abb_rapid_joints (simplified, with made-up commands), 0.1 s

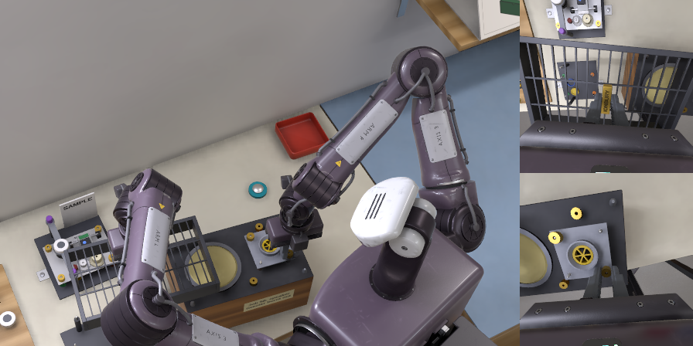R joints 134 21 -120 132 -54 22 44, 324 -62 178, 0 0 -100, -45 -89 0, 15. L joints 138 35 -134 104 -69 33 -54, 485 216 245, 0 0 -100, -41 -91 0, 14. Torso joints 818. Base. Camera -234 713 1802, 38 -44 -82, -69 -72 7
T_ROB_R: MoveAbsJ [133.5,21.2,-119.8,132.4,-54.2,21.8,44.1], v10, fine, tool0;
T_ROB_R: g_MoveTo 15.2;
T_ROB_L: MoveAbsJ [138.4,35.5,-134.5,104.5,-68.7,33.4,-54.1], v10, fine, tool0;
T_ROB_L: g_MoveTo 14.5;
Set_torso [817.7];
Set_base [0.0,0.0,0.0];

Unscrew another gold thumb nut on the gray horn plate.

T_ROB_R: MoveAbsJ [134.2,20.7,-120.7,132.3,-53.2,22.0,38.5], v40, fine, tool0;
T_ROB_R: g_MoveTo 0.2;
T_ROB_L: MoveAbsJ [138.5,35.4,-134.5,104.4,-68.8,33.4,-54.1], v10, fine, tool0;
T_ROB_L: g_MoveTo 0.0;
Set_base [0.2,-0.1,0.0];
